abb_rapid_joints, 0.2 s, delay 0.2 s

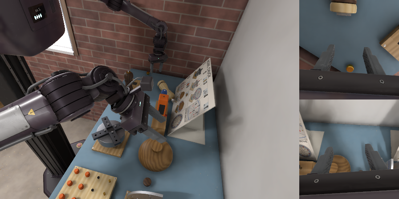R joints -2 39 -4 126 -45 -60 76, 523 -239 318, 74 0 -67, 0 -100 0, 60. L joints 56 50 -76 56 -67 -10 26, 512 421 96, 0 0 -100, -91 -42 0, 54. Torso joints 947. Base. Camera 481 -518 680, 1 74 -67, 100 6 8
T_ROB_R: MoveAbsJ [-2.1,39.5,-4.2,126.4,-44.9,-60.2,75.8], vmax, fine, tool0;
T_ROB_R: g_MoveTo 60.2;
T_ROB_L: MoveAbsJ [55.9,49.6,-76.2,55.8,-67.0,-10.4,26.5], vmax, fine, tool0;
T_ROB_L: g_MoveTo 54.1;
Set_torso [946.6];
Set_base [0.0,0.0,0.0];

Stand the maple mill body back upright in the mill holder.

T_ROB_R: MoveAbsJ [-2.1,39.5,-4.2,126.3,-44.9,-60.2,75.8], vmax, fine, tool0;
T_ROB_L: MoveAbsJ [55.7,49.3,-76.2,57.6,-66.4,-12.5,28.6], vmax, fine, tool0;
Set_base [-0.1,0.0,0.0];
